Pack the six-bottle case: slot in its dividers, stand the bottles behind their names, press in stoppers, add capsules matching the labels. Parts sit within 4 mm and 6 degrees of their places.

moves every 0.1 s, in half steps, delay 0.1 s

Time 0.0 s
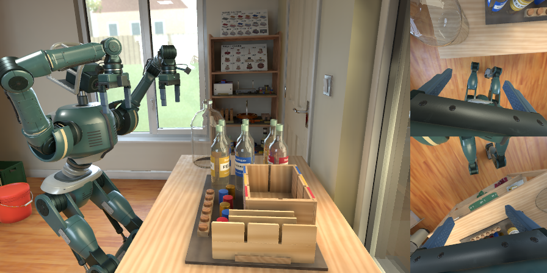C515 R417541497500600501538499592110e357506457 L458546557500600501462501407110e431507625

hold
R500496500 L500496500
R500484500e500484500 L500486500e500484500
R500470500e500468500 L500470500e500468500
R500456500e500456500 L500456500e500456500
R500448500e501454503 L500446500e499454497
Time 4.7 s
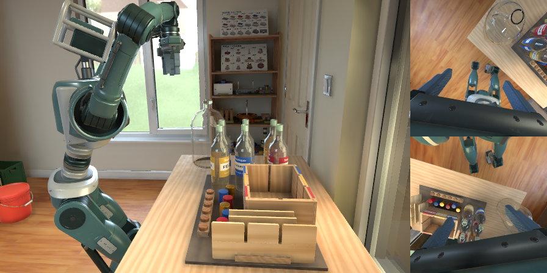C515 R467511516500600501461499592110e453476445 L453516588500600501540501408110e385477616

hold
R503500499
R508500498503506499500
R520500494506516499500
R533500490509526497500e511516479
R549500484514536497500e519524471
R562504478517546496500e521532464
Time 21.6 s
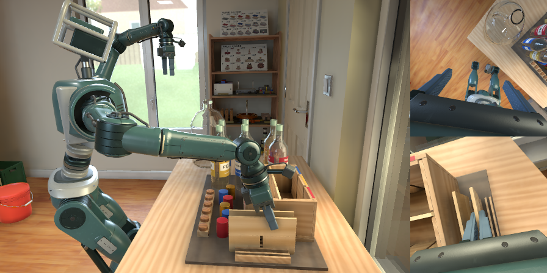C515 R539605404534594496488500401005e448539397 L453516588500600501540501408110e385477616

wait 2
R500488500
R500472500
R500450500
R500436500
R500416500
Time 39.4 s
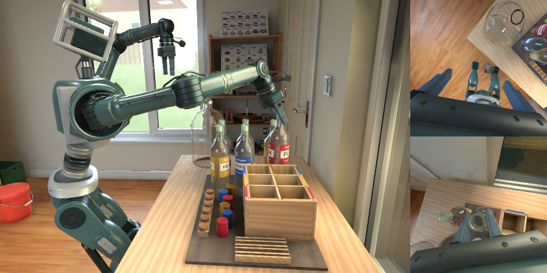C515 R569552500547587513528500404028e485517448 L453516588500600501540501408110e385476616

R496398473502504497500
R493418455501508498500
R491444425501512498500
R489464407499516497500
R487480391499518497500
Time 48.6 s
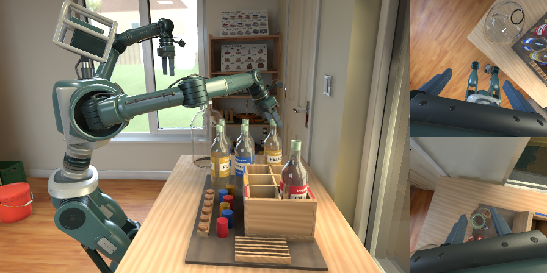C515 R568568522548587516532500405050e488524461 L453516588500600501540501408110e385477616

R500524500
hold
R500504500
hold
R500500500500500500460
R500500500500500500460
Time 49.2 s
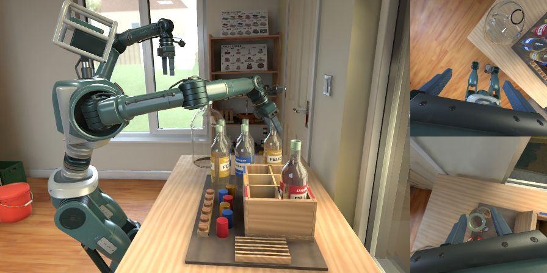C515 R568571522548586516532500405050e489525460 L453516588500600501540501408110e385477616

R500500500500500500460
R500500500500500500461
R500500500
hold
hold
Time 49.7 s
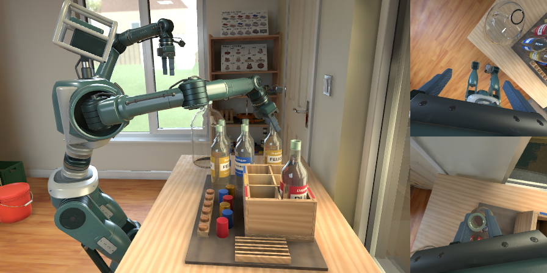C515 R568571522548586516532500405028e489525461 L453516588500600501540501408110e385477616

hold
R501492498
R501480498
R501458498
R498430499
R496396502
R493372496502502497500
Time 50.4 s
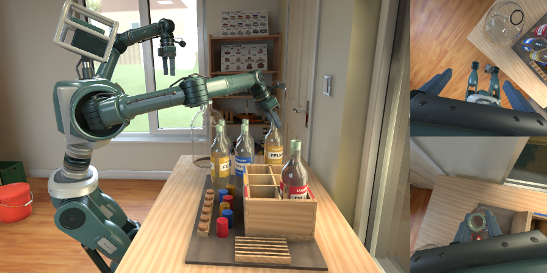C515 R569561521546587515532500405028e488521462 L453516588500600501540501408110e385477615

R495370478
R493378460500504496500
R493398434500508496500
R492416414502510497500
R488442397501512498500
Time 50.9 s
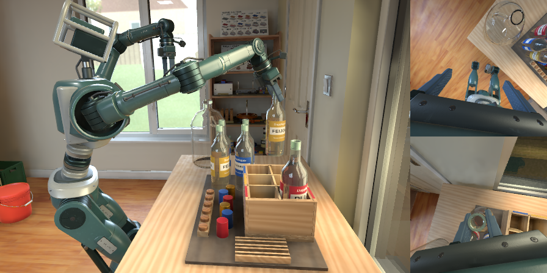C515 R568536509547587513527500404028e484511458 L453516588500600501540501408110e385477616

R486462389501514498500
R486476381499514497500
R488482383501514498500
R485486383501514498500
R486488386501512498500e470506428
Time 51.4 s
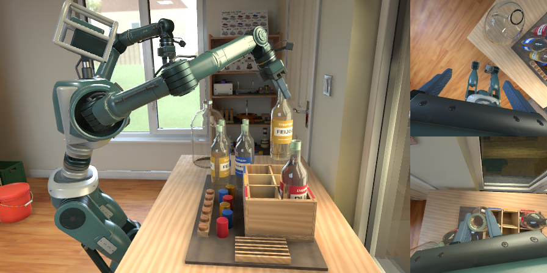C515 R565533478549587507514500401028e479512437 L453516588500600501540501408110e385477616

R485486390501512498500e469506437
R487486399500512500500e472510448
R488486416500510500500e477506461
R490486434501508498500
R492486457501506498500
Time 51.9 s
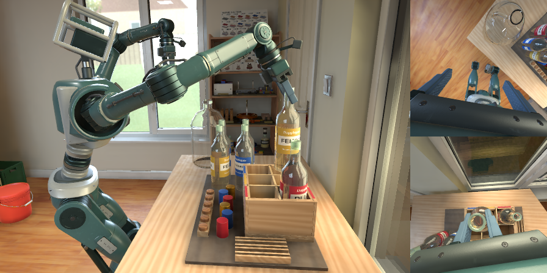C515 R563533453549587502505500400028e473514424 L453516587500600501540501408110e385477616

R493486474
R495486490
hold
hold
hold
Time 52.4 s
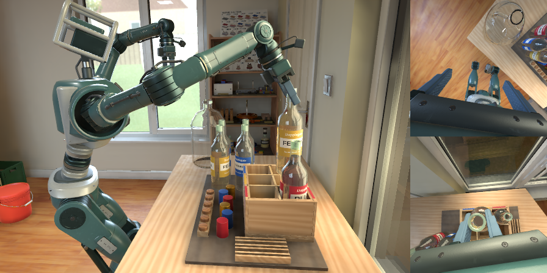C515 R563533450549587502503500400028e472514423 L453516587500600501540501408110e385477616

hold
hold
R491484503499500497500
hold
hold
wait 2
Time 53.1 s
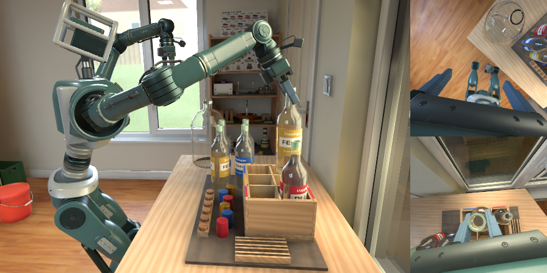C515 R562532450550587502503500400028e472514422 L453516587500600501540501408110e385477616

R496496502
R497504501
R498514499
R498520499500500500500
R496522500
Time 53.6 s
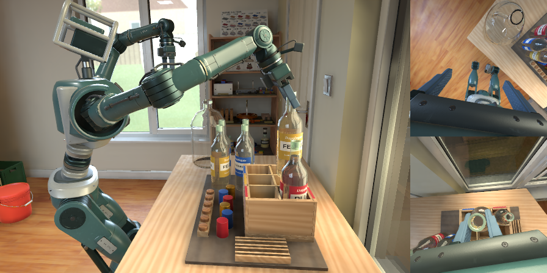C515 R563537450550587502503500400028e471516421 L453516587500600501540501408110e385477616

R494524501
R494528501
R494538501
R496548500
R494556501
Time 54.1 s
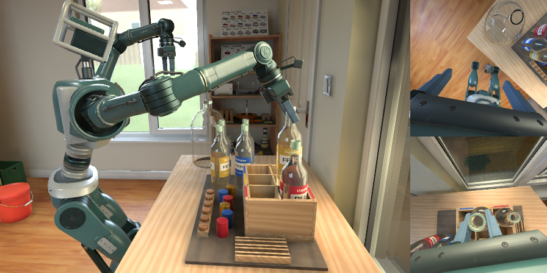C515 R563549450550587501503500400028e470522418 L453516587500600501540501408110e385477616

R494558501
R493554503502500501500
R494538501
R493524500
R494512501
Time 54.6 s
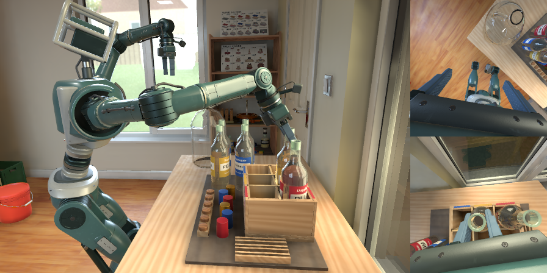C515 R563564450550587502503500400028e469527415 L453516587500600501540501408110e385477616

R494506501
R494498501
R497504501500500500522
Re500496500
hold
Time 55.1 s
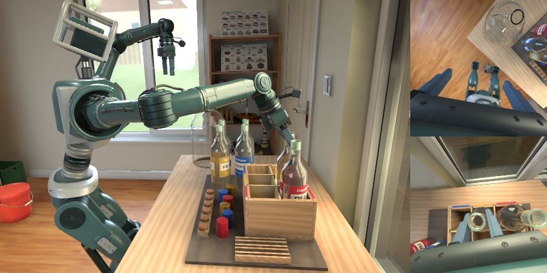C515 R563566450550586502503500400040e469527415 L453516588500600501540501408110e385476616

hold
hold
R498504499
hold
hold
hold
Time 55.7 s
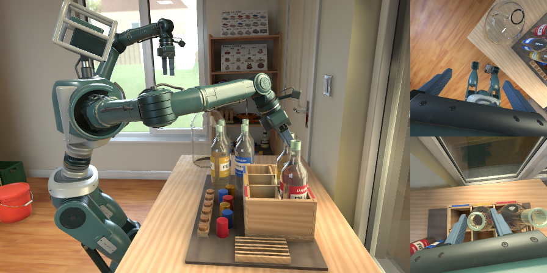C515 R563567450550587502503500400050e469527415 L453516588500600501540501408110e385476616

hold
hold
R500502500
R503502499
R503502499
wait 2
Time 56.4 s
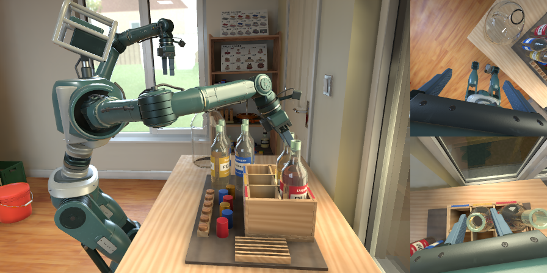C515 R563567450550587502503500400050e469527415 L453516588500600501540501408110e385476616

R501486498
R501468498
R500438500
R496418507500498500500
R482428536500490500500
R466458566498482499500
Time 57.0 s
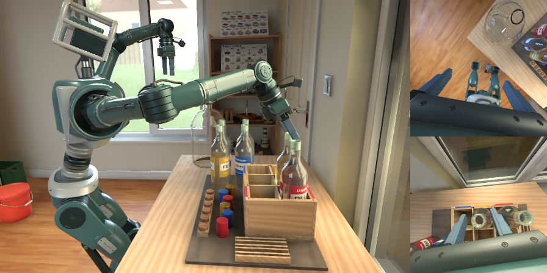C515 R563554451550587503504500400050e470523417 L453516588500600501540501408110e385476616

R456486590498480499500e500488504
R449504600500482500500e505486510
R447512604502486501500
R446514606502486501500
R447514604499486502500
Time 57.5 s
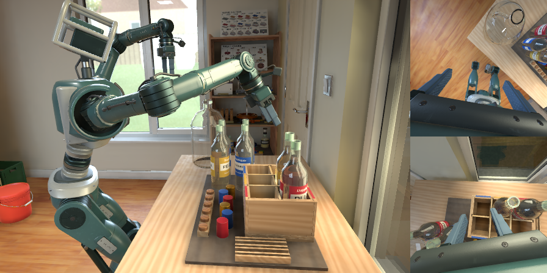C515 R551552475549586510520500402050e472521419 L453516588500600501540501408110e385477616

R448514602499488502500
R450514596500488500500
R455512588502490501500e517484533
R466508566502492501500
R478504541500494500500
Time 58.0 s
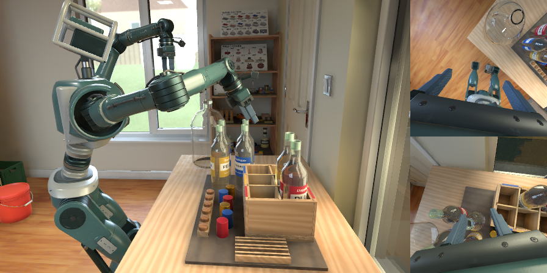C515 R538555500548587515530500405050e476517428 L453516588500600501540501408110e385476616

R491504518
R497500505
hold
hold
R503510499
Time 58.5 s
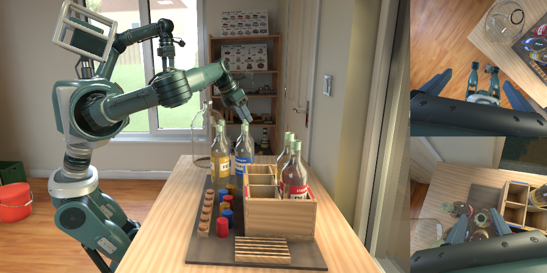C515 R536555504548587516532500405050e477517429 L453516588500600501540501408110e385477616

R504520498
R503538499
R500550500
R500550500
R500542500502500501500
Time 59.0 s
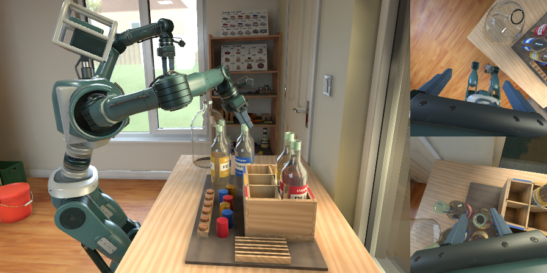C515 R537564504548587515532500405050e478521428 L453516588500600501540501408110e385477616

R500532500
R500524500
R500512500
hold
hold
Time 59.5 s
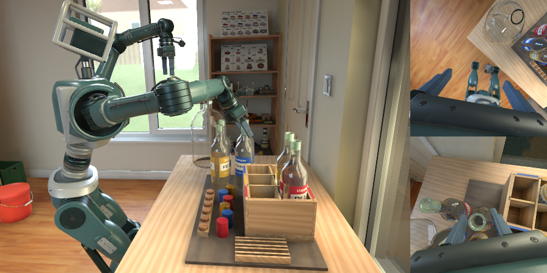C515 R537570504547587516532500405050e478523428 L453516588500600501540501408110e385477616

R500500500500500500460
R500500500500500500460
R500500500500500500460
R500500500500500500461
hold
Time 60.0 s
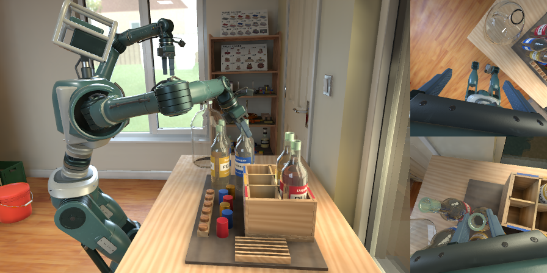C515 R537570503547587516532500405029e478523428 L453516588500600501540501408110e385477616

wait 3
R500494500
R500484500
R500464500
R500440500
R501412503e494466506
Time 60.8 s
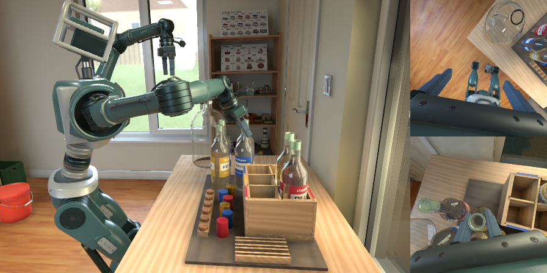C515 R537567503546587515531500405028e478521428 L453516588500600501540501408110e385477616

R499394502e493460507
R500386500e493462510
R502388497500500496500e494462513
R511402486500502496500e493468510
R523416472499504497500e495476508
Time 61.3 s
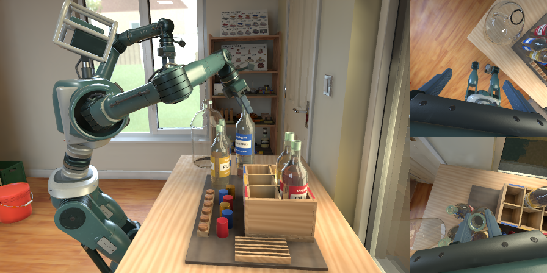C515 R538542503547587516532500405028e476512431 L453516588500600501540501408110e385476616

R538440453501506498500e494488498
R551458440502508497500e494494494
R561474428500510496500e495502490
R566486421499510497500e499506494
R564492423500510500500e501506498
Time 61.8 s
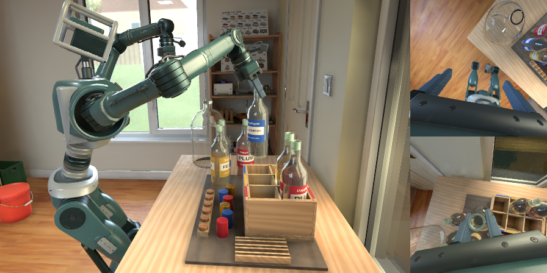C515 R550532488548587513525500403028e476511430 L453516588500600501540501408110e385477616

R559492431500508500500e502504504
R548490445501508498500e505500508
R536490456499506497500e503500507
R523490472e503498507
R512490482500502500500e501498506
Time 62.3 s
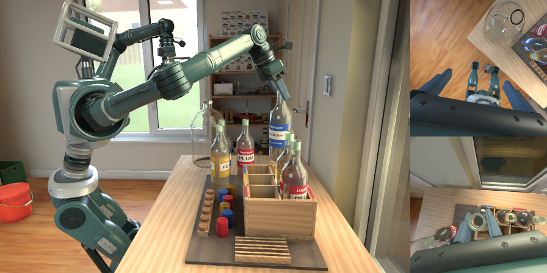C515 R564532472549587509519500402028e477512432 L453516588500600501540501408110e385477616

R503490495e500498504
R498490499e499498502
Re498500499
hold
hold
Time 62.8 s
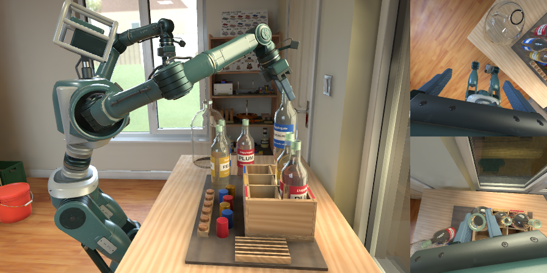C515 R565532471549587509518500402028e477512432 L453516588500600501540501408110e385476616

hold
hold
R493488503
hold
R493488503
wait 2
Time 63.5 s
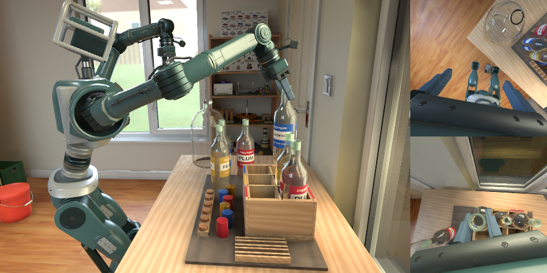C515 R565532471548587509518500402028e477512432 L453516588500600501540501408110e385476616

hold
R498498499
R498506499
R500518500
R500522500
R498526499
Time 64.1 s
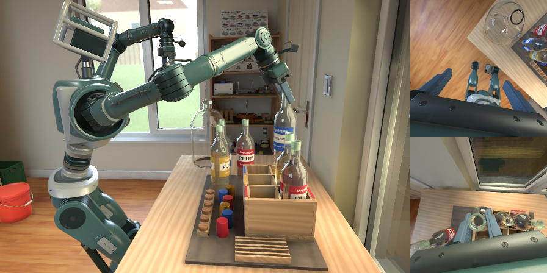C515 R566537471549587509518500402028e477514431 L453516588500600501540501408110e385476616

R496526500
R494532501
R496542500
R496554500e496520483
R496560500e497518486
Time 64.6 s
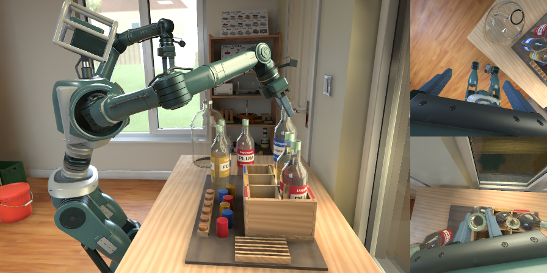C515 R566549471549587509518500402028e477519427 L453516588500600501540501408110e385477616

R494560501e499520487
R494554501e499518490
R496540500e500516493
R496526500e503508499
R497514501e501506498
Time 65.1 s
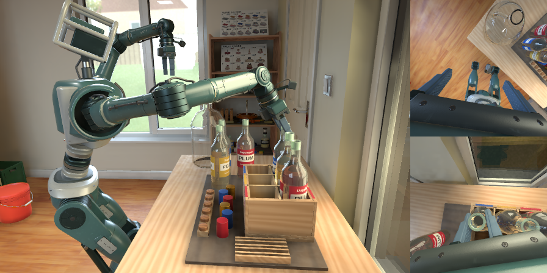C515 R566563471549587509518500402028e476524425 L453516588500600501540501408110e385477616

R494510501e501504498
R496502500500500500500
R497506501500500500522
hold
hold
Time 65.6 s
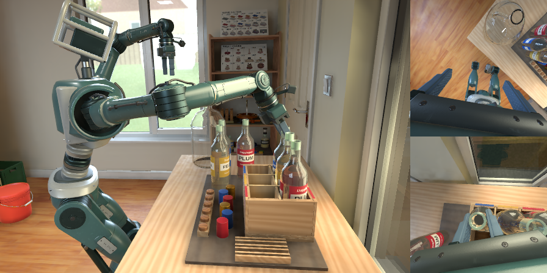C515 R565565471549586509518500402040e477525425 L453516588500600501540501408110e385477616

hold
hold
hold
hold
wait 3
R502504497
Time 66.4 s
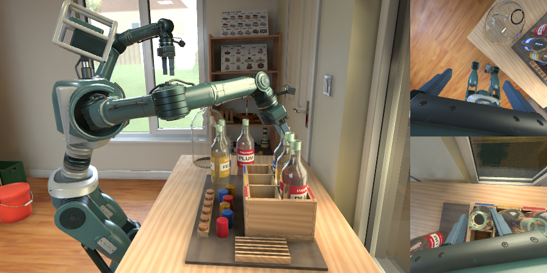C515 R565566471549587509518499402050e477525425 L453516588500600501540501408110e385477616

hold
hold
hold
R500484500
R499466502
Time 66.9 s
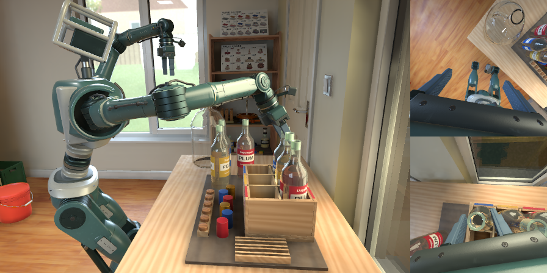C515 R566566471549587509518499402050e477525425 L453516588500600501540501408110e385477616

R496436507
R489418514
R463428538500498500500
R439454565e493472503
R425482582499496502500
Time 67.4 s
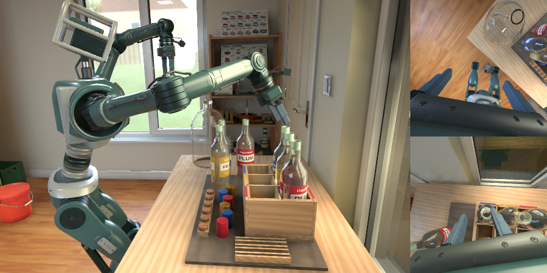C515 R559550478549587509519500402050e476519426 L453516588500600501540501408110e385477616

R423496589499496502500
R429508595500494500500
R441510602500492500500
R456516608502492501500e523484553
R470518612502492501500e526482567
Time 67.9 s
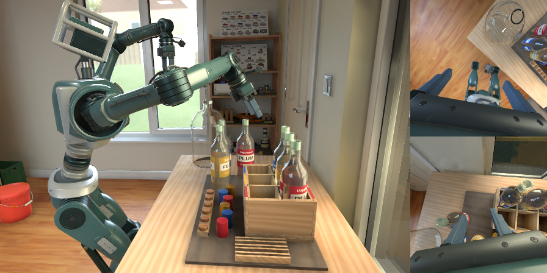C515 R542551504549587512524500403050e479515434 L453516588500600501540501408110e385477615

R484520609500490500500
R495520599500490500500
R501518575502492501500
R503510547502494501500
R501504520
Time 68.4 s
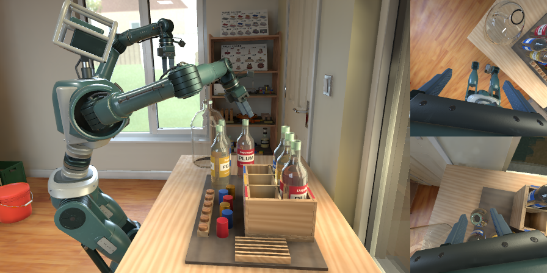C515 R541555526547587515531500405050e484514450 L453516588500600501540501408110e385477615

R500500507
hold
R500500500
R501502498
R501510498
R501520498
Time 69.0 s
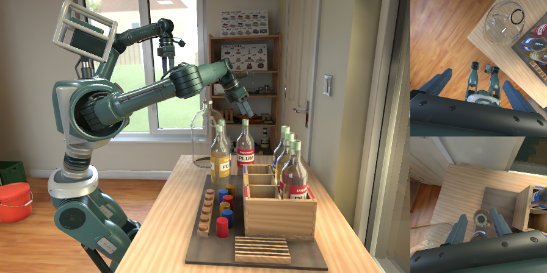C515 R541556527547587516532500405050e485515450 L453516588500600501540501408110e385477616

R500538500
R500550500
R498550499
R500540500
R500532500
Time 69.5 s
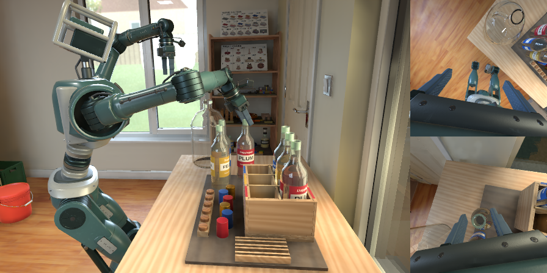C515 R541566527547587516531500405050e486519449 L453516588500600501540501408110e385477616

R500524500
R500514500
hold
R500500500
R500500500500500500460
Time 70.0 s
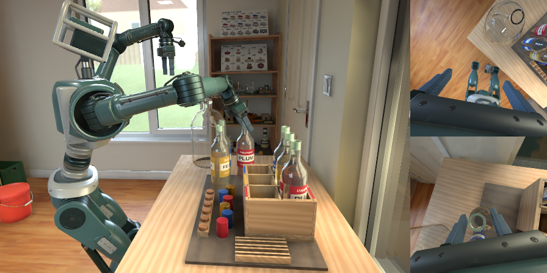C515 R541570527547587516531500405050e486521449 L453516588500600501540501408110e385477616

R500500500500500500460
R500500500500500500460
R500500500500500500462
hold
R500500500
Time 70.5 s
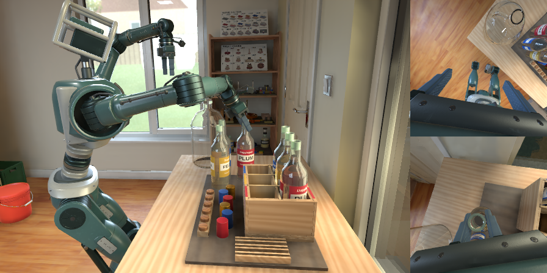C515 R541570527547587516531500405028e486521449 L453516588500600501540501408110e385477616

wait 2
R500492500
R500480500
R500458500e494476501
R500430500
R499400502502500494500
R494380494
